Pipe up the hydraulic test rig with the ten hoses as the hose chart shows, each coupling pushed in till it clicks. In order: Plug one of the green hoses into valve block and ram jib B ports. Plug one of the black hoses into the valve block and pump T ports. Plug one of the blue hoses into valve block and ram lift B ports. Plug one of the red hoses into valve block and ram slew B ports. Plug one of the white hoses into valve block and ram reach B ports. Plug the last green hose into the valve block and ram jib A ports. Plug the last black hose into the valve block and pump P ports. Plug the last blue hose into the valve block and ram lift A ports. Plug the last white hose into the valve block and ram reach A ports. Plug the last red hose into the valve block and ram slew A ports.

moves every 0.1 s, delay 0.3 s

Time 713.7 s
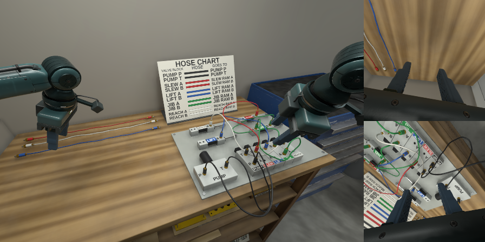C534 R562567334492591540479538410050e626531269 L405578339457590496514503401051e384526281 E500534

L448512515499504512500
L448513515499504512500
L449514515499504512500
L450516515499504512500
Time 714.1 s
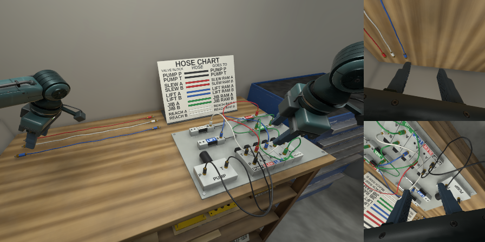C534 R562567334492591540479538410050e626531269 L378584346439579497508502400051e382530280 E500534

L451518514500504512500
L452521514500504512500
L457524514500504511500
L470524511500503508500e509514512
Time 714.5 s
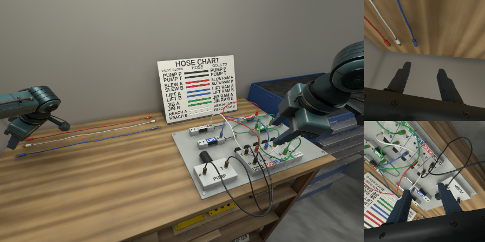C534 R562567334492591540479538410050e626531269 L359590351427569498504501400051e382534281 E500534

L483521507500502504500e507511509
L494513504e504506503
hold
hold
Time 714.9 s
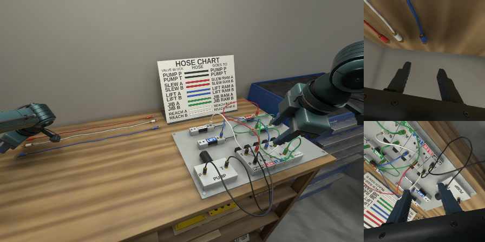C534 R562567334492591540479538410050e626531268 L342599355419558500499500400051e385540284 E500534

hold
L502510504500500501477
L503519507
L503522507
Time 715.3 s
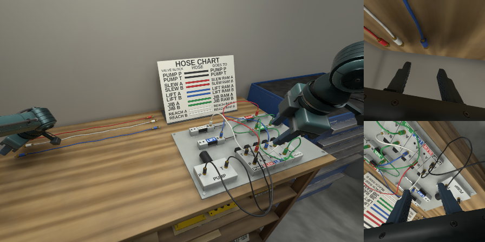C534 R562567334492591540479538410050e626531269 L341601356418558501499500400051e385542286 E500534

L501521504
L501518501
L500513500
L500506500
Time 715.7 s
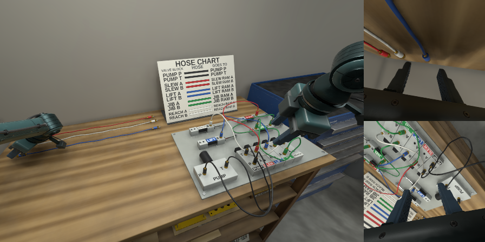C534 R562567334492591540479538410050e626531268 L342610359418557501499500400051e390547290 E500534

hold
L500502499
hold
hold
